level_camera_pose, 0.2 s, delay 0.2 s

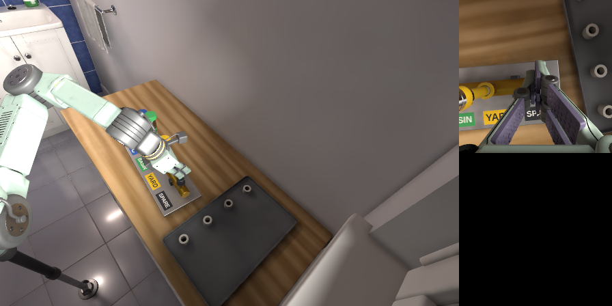R -90 571 409, 38 90 22, 51 -1 -86, 0. Base. Camera 688, 8 75 65, 99 -10 0
R477643352538590522551499414000 B500500500

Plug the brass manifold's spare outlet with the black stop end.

R478642352538590522551500414001
